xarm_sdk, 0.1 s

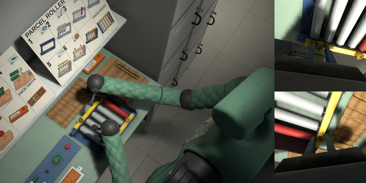R 706 49 84, 1 -1 -100, 79 61 0, 31. L 490 175 82, -1 -1 -100, 13 -99 1, 31. Base. Camera 129 505 1742, 25 -35 -90, -75 -66 5
right.set_servo_cartesian([706.0, 49.0, 83.7, 179.8, 0.7, 127.8])
right.set_gripper_position(242)
left.set_servo_cartesian([489.6, 174.7, 82.4, 179.7, 0.3, 7.5])
left.set_gripper_position(242)
base.move(0.0, 0.0, 0.0)

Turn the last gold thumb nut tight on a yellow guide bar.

right.set_servo_cartesian([706.6, 48.9, 83.6, 180.1, 0.2, 153.4])
left.set_servo_cartesian([489.3, 175.1, 82.1, 180.1, 0.1, 33.6])
